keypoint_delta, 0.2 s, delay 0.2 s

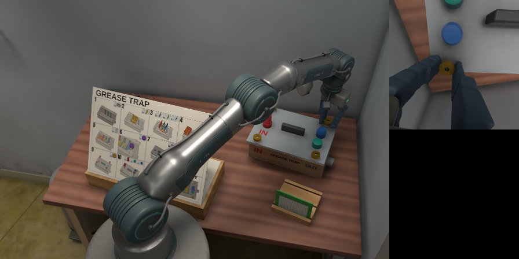R 395 1060 1048, 0 100 0, -76 0 65, 27. Base. Camera 1197, -4 72 69, 100 6 0

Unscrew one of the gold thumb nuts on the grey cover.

R496500489507499537494499464 B500500500
